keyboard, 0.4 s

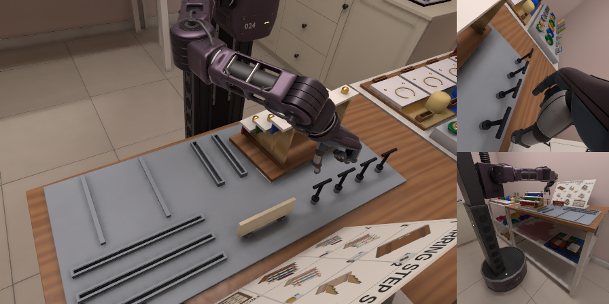R 255 461 427, 13 98 -17, 93 -6 36, 41, tips 13 2 104, 12 76 105, 6 37 62, -8 34 55, -18 32 50. Base. Camera 1399, 5 72 69, 100 -8 0

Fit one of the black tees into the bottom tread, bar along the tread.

> a5 f44 s5 k2 q7 j1
